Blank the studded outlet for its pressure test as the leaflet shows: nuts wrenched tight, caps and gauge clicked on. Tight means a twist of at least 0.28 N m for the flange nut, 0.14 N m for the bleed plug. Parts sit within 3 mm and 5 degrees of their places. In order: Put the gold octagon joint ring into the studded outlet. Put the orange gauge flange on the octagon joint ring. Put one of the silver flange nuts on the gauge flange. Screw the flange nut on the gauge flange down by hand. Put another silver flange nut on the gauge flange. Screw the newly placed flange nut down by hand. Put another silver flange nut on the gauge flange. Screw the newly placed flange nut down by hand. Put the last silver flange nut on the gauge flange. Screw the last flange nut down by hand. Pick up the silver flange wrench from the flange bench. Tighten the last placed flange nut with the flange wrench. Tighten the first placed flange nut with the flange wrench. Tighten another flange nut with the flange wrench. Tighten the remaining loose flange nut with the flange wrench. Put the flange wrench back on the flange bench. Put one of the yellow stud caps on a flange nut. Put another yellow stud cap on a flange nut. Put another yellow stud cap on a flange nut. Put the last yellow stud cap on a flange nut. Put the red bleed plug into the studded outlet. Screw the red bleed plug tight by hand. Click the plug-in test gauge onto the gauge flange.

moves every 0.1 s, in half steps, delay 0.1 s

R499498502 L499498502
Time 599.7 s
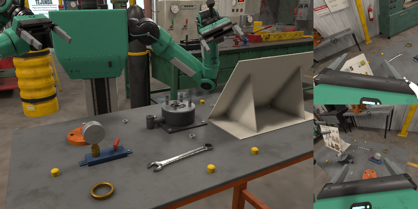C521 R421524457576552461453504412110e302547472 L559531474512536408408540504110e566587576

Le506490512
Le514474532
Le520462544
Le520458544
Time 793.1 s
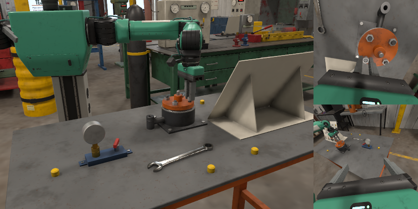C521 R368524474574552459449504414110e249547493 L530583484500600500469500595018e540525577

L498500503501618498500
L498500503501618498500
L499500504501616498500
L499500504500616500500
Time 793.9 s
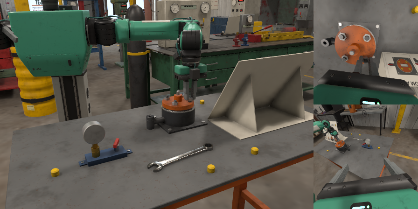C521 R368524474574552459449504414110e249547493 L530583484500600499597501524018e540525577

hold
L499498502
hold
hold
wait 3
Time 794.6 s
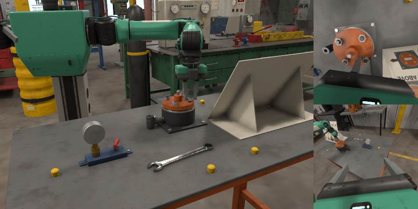C521 R368524474574552459449504414110e249547493 L530584484499600500599501511027e540525577

L497498501500464500500
L497498501500424500500
L497498501500400500500
L498496503500388500500
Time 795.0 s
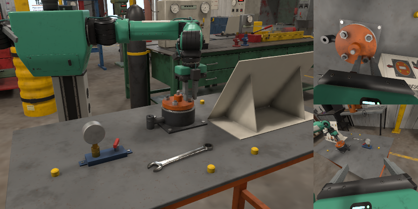C521 R368524474574552459449504414110e249547493 L530584484500600500593501537027e540526577

L498496503500386500500
L499496502499386502500
L497498501499384502500
L499498502500384500500
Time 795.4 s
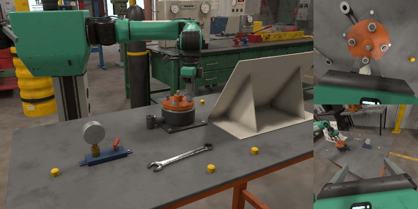C521 R368524474574552459449504414110e249547493 L530584484500600500525500597027e540526577

L498498503500384500500
L496498502499384502500
L496496502499384502500
L499496502500384500500
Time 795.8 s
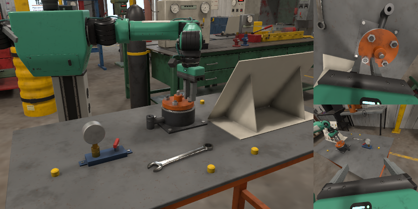C521 R368524474574552459449504414110e249547493 L530584484500600500443500582027e540526577

L499498502500384500500
L497498501500384500500
L497496501499384502500
L499496502499384502500
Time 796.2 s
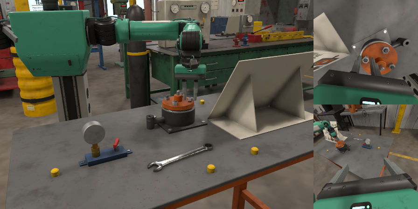C521 R368524474574552459449504414110e249547493 L530584484500600501400500510027e540526577

L498498503500384500500
L498498503500384500500
L497498501500384500500
L497498501500384500500
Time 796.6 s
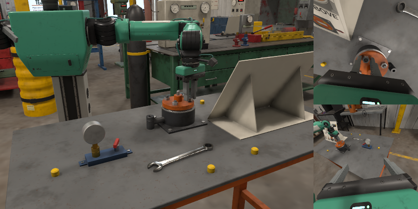C521 R368524474574552459449504414110e249547493 L530584484500600500428500431027e540526577

L496498502500384500500
L498496503499386502500
L499496502499386502500
L499498502500388500500
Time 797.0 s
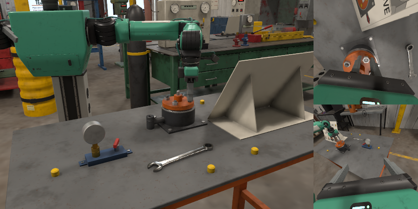C521 R368524474574552459449504414110e249547493 L530584484499600500504500400027e540526577

L499498502502412501500
L497498501500444500486
L497496501500472500500
L496496502500490500500
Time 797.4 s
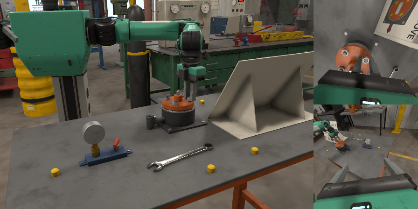C521 R368524474574552459449504414110e249547493 L530584484500600500557500418019e540526577

hold
L498496503500506500500
L498496503500538500500
L498496503500574500500
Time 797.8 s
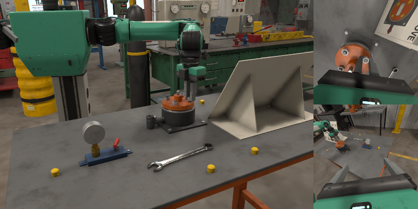C521 R368524474574552459449504414110e249547493 L530584484499600500555500417018e540526577

L498496503500600500500
L498496503498612499500
L498496503498616499500
L498496503499616497500
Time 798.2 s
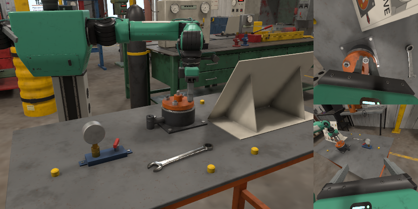C521 R368524473574552459449504414110e249547493 L530584484499600500484500401018e540526577

L498496503499616497500
L498496503500616500500e501498496
L498496503500616500500
L498496503499614497500
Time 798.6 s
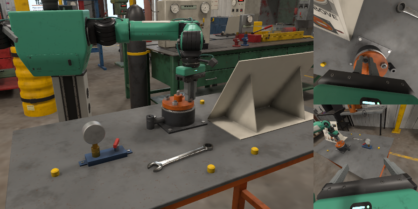C521 R368524474574552459449504414110e249547494 L530584484499600501415500448018e540526577

L498496503499616497500
L498496503500616500500
L498496503501616498500
L498496503499616497500
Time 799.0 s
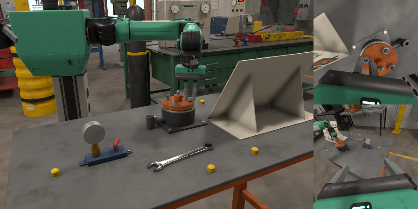C521 R368525474574552459449504414110e249547494 L530584484500600500405500530018e540526577

L498496503501616498500
L498496503501616498500
L498496503499616497500
L498496503498616499500
